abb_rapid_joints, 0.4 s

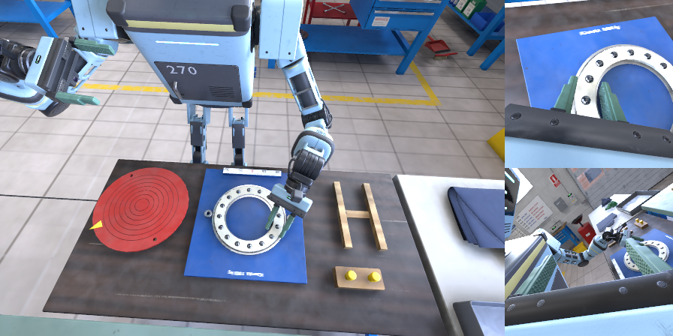R joints 55 47 -5 133 -59 59 -3, 360 -135 391, 5 100 -7, 92 -7 -39, 110. L joints 30 31 -6 113 -137 64 -12, 539 273 37, 66 -36 -66, -49 -87 -2, 36. Torso joints 430. Base. Camera 773 209 670, -57 -2 -82, -6 100 2
T_ROB_R: MoveAbsJ [54.8,47.4,-4.9,133.4,-58.8,59.0,-3.2], vmax, fine, tool0;
T_ROB_R: g_MoveTo 110.0;
T_ROB_L: MoveAbsJ [30.4,31.4,-6.3,112.6,-136.6,64.4,-12.4], vmax, fine, tool0;
T_ROB_L: g_MoveTo 35.6;
Set_torso [429.8];
Set_base [0.0,0.0,0.0];

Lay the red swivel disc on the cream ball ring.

T_ROB_R: MoveAbsJ [56.4,45.4,-7.7,125.6,-56.6,68.7,-14.5], vmax, fine, tool0;
T_ROB_L: MoveAbsJ [32.9,32.5,-6.1,116.2,-135.4,69.4,-9.1], vmax, fine, tool0;
Set_base [-0.1,0.1,0.0];
